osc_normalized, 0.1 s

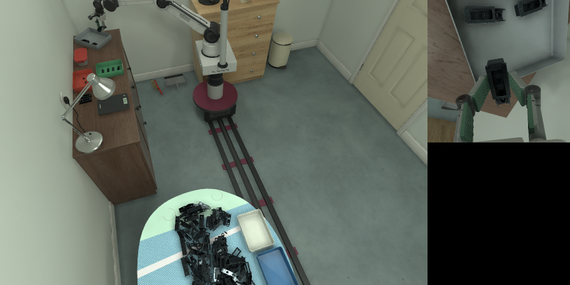R 949 -305 931, 28 -23 -93, 71 -60 36, 30. Base. Camera 418 1958 2151, -12 -58 -81, -98 20 0

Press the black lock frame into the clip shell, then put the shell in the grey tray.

[0.065, -0.020, -0.055, -0.002, 0.004, 0.001, 1.00, 0.000, 0.000, 0.000]
